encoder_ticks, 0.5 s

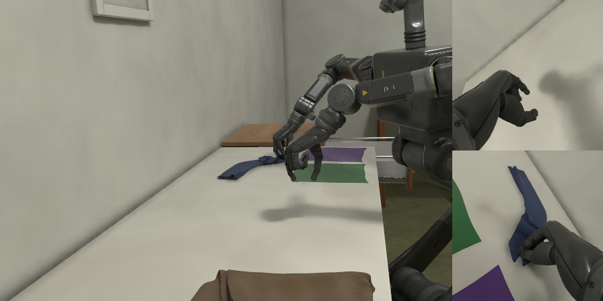R joints 64 98 -91 129 37 -36 56, 346 -389 796, 0 0 -100, 100 5 0, 0, tips 15 42 125, 25 48 125, 7 53 126, -10 40 62, -21 40 56. L joints 108 61 -111 104 77 -45 28, 533 266 904, 1 1 -100, -93 38 0, 22, tips 16 -21 124, 15 -73 125, 6 -43 74, -10 -40 66, -21 -39 59. Torso joints 244. Base. Camera 962 1309 1227, -21 -95 -21, -97 23 -7
2780,3157,1008,3517,2473,1639,2688,0,15,42,125,25,48,125,7,53,126,-10,40,62,-21,40,56,3277,2743,783,3234,2924,1536,2362,22,16,-21,124,15,-73,125,6,-43,74,-10,-40,66,-21,-39,59,244,0,0,2048

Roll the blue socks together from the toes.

2793,3131,1063,3497,2620,1562,2582,0,20,80,106,18,33,117,4,35,115,-10,40,57,-21,40,52,3278,2743,783,3235,2924,1536,2362,22,15,-21,124,15,-72,125,6,-43,74,-10,-41,66,-21,-39,59,244,0,0,2048
